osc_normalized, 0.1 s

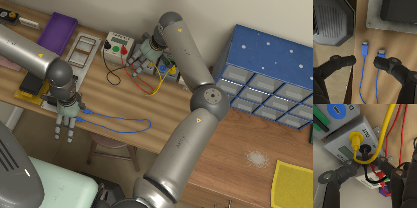R 680 -88 85, 12 27 -96, -90 43 1, 5, tips 0 -12 144, 23 88 141, 0 11 147, -23 78 145. L 377 84 49, -1 1 -100, 100 4 -1, 27, tips 0 23 129, 23 -102 129, 0 -21 131, -23 -103 129. Base. Camera 76 -232 1126, 38 4 -92, 31 -95 9

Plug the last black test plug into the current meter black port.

[0.002, 0.010, -0.010, 0.000, 0.000, 0.000, 1.00, 0.000, 0.000, 0.000, 0.000, 0.000, 0.000, 0.000, 0.000, 0.000, 0.000, 0.000, 0.000, 0.000, 0.000, 0.000, 0.000, 0.000, 0.000, 0.58, 0.000, 0.000, 0.000, 0.000, 0.000, 0.000, 0.000, 0.000, 0.000, 0.000, 0.000, 0.000, 0.000, 0.000, 0.000]
